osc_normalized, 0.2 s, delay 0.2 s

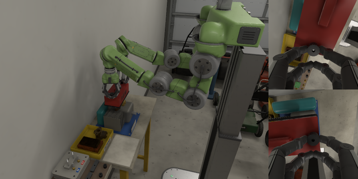R 532 -72 1129, 0 0 -100, -10 -100 0, 19, tips 18 -17 146, 18 18 146, -18 6 142, -18 -6 142. L 546 105 1129, -1 0 -100, -96 -28 1, 18, tips 19 17 146, 18 -17 146, -18 -5 142, -18 6 142. Base. Camera 156 1040 1771, 23 -83 -51, -96 -27 0

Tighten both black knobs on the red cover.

[0.037, 0.029, -0.001, -0.004, 0.002, -0.707, 0.95, 0.000, 0.000, 0.000, 0.000, 0.000, 0.000, 0.000, 0.000, 0.000, 0.000, -0.001, 0.009, 0.043, -0.021, -0.001, -0.003, 0.003, -0.692, 0.95, 0.000, 0.000, 0.000, 0.000, 0.000, 0.000, 0.000, -0.005, 0.006, 0.000, 0.000, 0.000, 0.000, 0.000, 0.000]
